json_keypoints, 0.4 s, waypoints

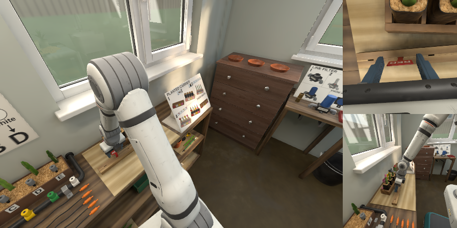R 548 78 87, 27 6 -96, 22 -97 0, 62. Camera -7 100 730, 63 -45 -64, -59 -81 0
{"arm": {"points": [515.4, 70.1, 201.8, 538.8, 117.8, 86.6, 557.2, 37.7, 86.4]}}

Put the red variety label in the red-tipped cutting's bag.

{"arm": {"points": [515.3, 70.2, 201.7, 541.5, 105.7, 86.5, 554.1, 49.9, 86.4]}}
